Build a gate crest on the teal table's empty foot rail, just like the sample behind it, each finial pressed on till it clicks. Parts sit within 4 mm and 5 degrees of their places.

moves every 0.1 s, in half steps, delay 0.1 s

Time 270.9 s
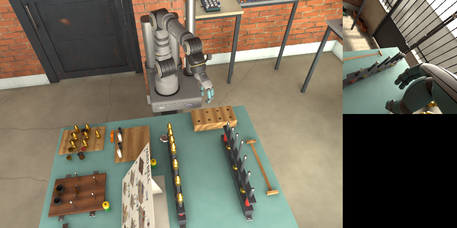C546 R516684454496600499540501408033t512516605i520562605m505562605e473643548

R359502495497520504500
R361514495500518502500
R363524495500518502500
R368536494498518502500
R370546494497518504500
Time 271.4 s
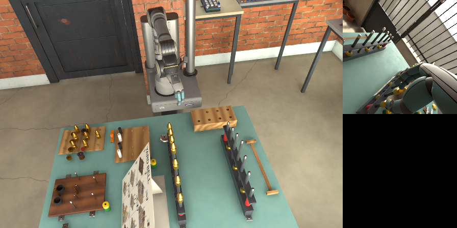C546 R488687453495600498527500404033t512516605i520562605m505562605e470644555

R370552494497518504500
R370554494497516504500
R368554494498518502500
R370554494498518502500
R369554496498518502500
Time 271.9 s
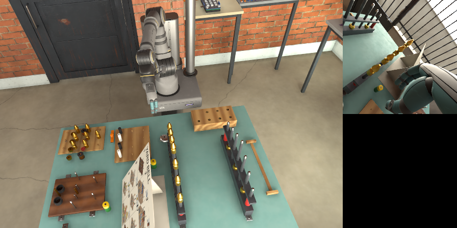C546 R460698452493600497515498401033t512516605i520562605m505562605e469644555

R370552494498518502500
R369552496497516504500
R370554494497518504500
R370556494498518502500
R370556494498518502500
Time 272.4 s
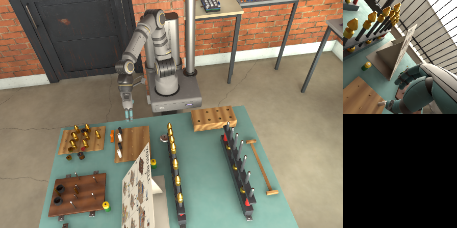C546 R433709451492600496502497400033t512516605i520562605m505562605e468643545

R370554494498518502500
R368550494497518506500
R368550494497518506500
R368552494495516503500e480550364
R367556496496516501500
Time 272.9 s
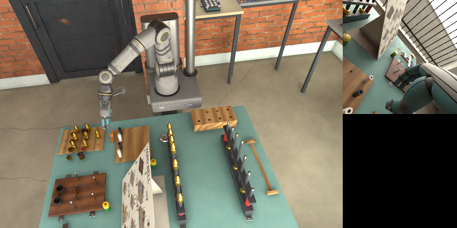C546 R406720450490599496490495401033t512516605i520562605m505562605e473647517

R369556496496518501500
R370556494496518501500
R372554494496518501500
R374554495496518501500
R379552495497516504500
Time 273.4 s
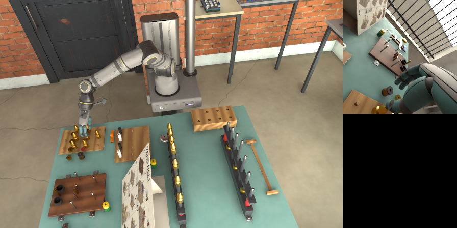C546 R378732450489599495478493403033t512516605i520562605m505562605e457661500

R394544495497514504500
R410536496498512502500
R436524495498510502500e455548490
R458516496e473534492
R480508495498504502500
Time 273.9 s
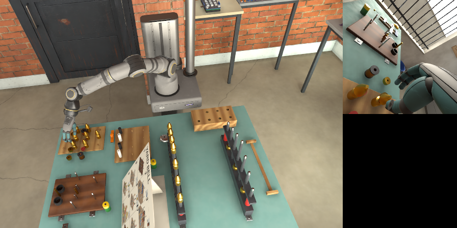C546 R360740449488599496470492405033t512516605i520562605m505562605e444674496

hold
hold
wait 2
R500498500
R500504500
R500516500
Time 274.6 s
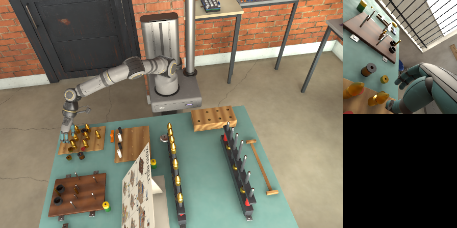C546 R359740449487599495469491405033t512516605i520562605m505562605e443675496

R502536500
R502558500
R502566500
R500558500
R500540500
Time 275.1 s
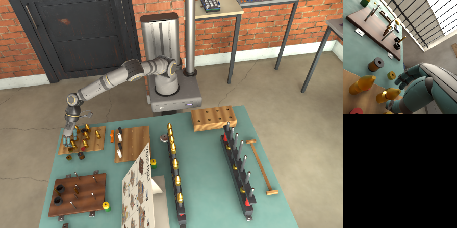C546 R359751449487599495469491405033t512516605i520562605m505562605e441678495

hold
hold
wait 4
R504500499
hold
hold
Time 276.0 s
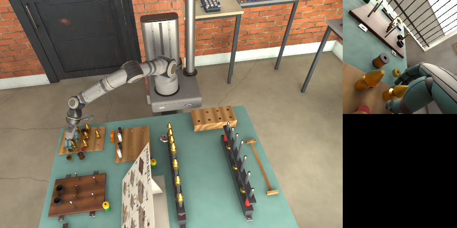C546 R360753449487599495469491405033t512516605i520562605m505562605e441679495

hold
hold
Rt500507500i500495500m500495500
Rt500512500i500489500m500489500
Rt500512500i500489500m500489500
Rt501505499i500498500m500499500
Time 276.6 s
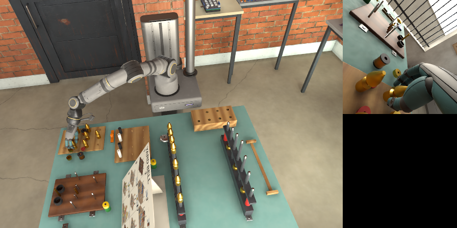C546 R360753449487599495469491405015t512526605i520553605m505553605e441679495

Rt500501500i500498500m500499500
Rt500501500m500499500
Rt500506499i500496499m500496499
Rt500502500i500498500m500498500
Rt500502500i500499500
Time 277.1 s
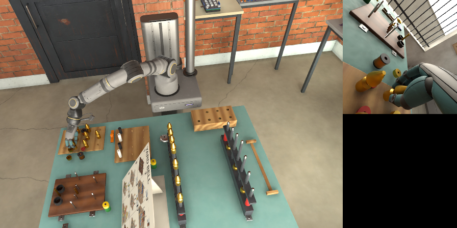C546 R360753449487599495469491405010t513529604i520550605m505552605e441679495

Rt500505498i500497499m500497498
Rt501510497i499495499m500495498
Ri499496499m500495498
R500490500i499496498m500495498
R500476500t500507498i500496499
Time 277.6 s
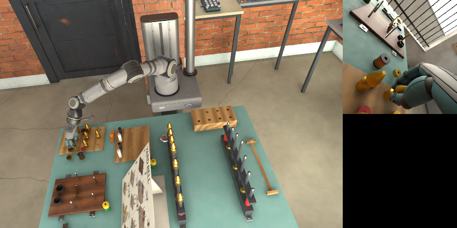C546 R360753449487599495469491405007t513530604i520549605m505552605e441679495

R502450500t500505498i500497499m500496498
R504420501500498502500
R514406502500496502500t500506498e527460508
R528412504500494500500m500496499
R554430503500490500500
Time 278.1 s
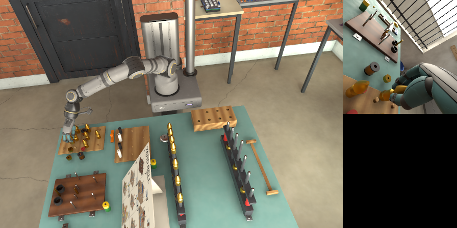C546 R361739449486599494471491405008t513530604i520548605m505551605e445672496

R576448506500486500500
R600456508500480500500
R617460512500476500500t500507498
R628458512500474500500t501508498i499497499m500495498
R634458512500474498500t501509497i499496499e578430563
